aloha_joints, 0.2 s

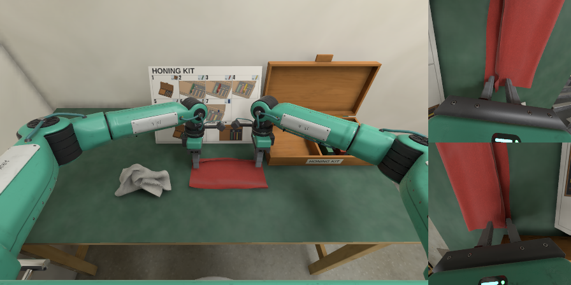R joints 67 32 -82 85 -96 94 -36, 577 -162 826, -29 0 -96, 96 -2 -29, 30. L joints 73 20 -91 79 -90 89 -32, 575 66 820, -30 0 -95, -95 1 30, 26. Torso joints 645. Base. Head 0 48. Camera 135 0 1433, 66 0 -75, 0 -100 0
[1.268, 0.356, -1.591, 1.380, -1.573, 1.552, -0.561, 0.23, 1.174, 0.550, -1.429, 1.477, -1.670, 1.647, -0.636, 0.27, 0.645, 0.000, 0.000, 0.000, 0.000, 0.846]

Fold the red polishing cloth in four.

[1.280, 0.361, -1.595, 1.395, -1.616, 1.522, -0.548, 0.43, 1.182, 0.555, -1.430, 1.491, -1.710, 1.615, -0.630, 0.40, 0.645, 0.000, 0.000, 0.000, 0.000, 0.846]
